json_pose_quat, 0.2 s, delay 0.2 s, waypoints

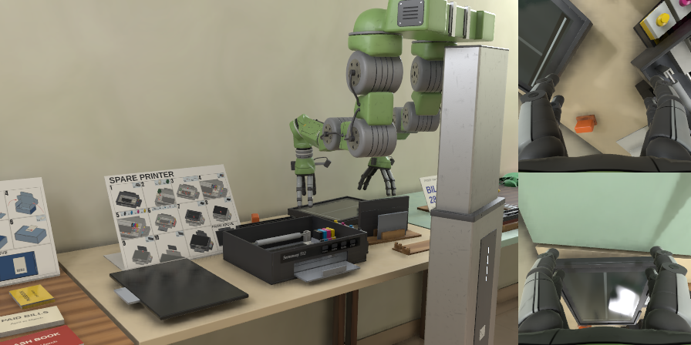R 452 -596 94, 3 14 -99, -98 18 0, 126, tips 19 -74 147, 18 74 147, -18 74 147, -18 -74 146. L 475 -102 142, -2 -10 -99, -47 88 -8, 126, tips 19 74 147, 18 -74 146, -18 -74 147, -18 74 147. Base. Camera -584 1513 567, 61 -77 -17, -78 -62 0
{"right": {"position": [0.452, -0.596, 0.094], "rotation": [0.056, -0.637, 0.767, 0.046], "gripper": 0.126, "thumb": [0.019, -0.074, 0.147], "index": [0.018, 0.074, 0.147], "middle": [-0.018, 0.074, 0.147], "ring": [-0.018, -0.074, 0.146]}, "left": {"position": [0.475, -0.102, 0.142], "rotation": [0.023, 0.240, -0.969, 0.047], "gripper": 0.126, "thumb": [0.019, 0.074, 0.147], "index": [0.018, -0.074, 0.146], "middle": [-0.018, -0.074, 0.147], "ring": [-0.018, 0.074, 0.147]}, "base": [0.000, 0.000, 0.000]}

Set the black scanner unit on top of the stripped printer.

{"right": {"position": [0.452, -0.595, 0.094], "middle": [-0.018, 0.073, 0.147], "ring": [-0.018, -0.074, 0.147]}, "left": {"position": [0.494, -0.128, 0.142], "rotation": [0.034, 0.388, -0.920, 0.052], "index": [0.018, -0.073, 0.146], "middle": [-0.018, -0.073, 0.146], "ring": [-0.018, 0.073, 0.146]}, "base": [-0.001, 0.000, 0.000]}
